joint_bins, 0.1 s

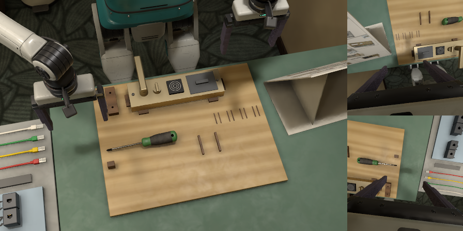R joints 122 49 -119 102 -71 81 47, 461 -260 960, 1 0 -100, 0 -100 0, 128. L joints 138 54 -122 127 -63 82 63, 339 224 992, -1 -1 -100, 0 -100 1, 128. Torso joints 321. Base. Camera 957 -140 1904, -43 12 -89, 21 98 3

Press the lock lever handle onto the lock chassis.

128 128 128 128 128 128 128 255 129 130 128 129 127 129 127 255 128 128 128 128
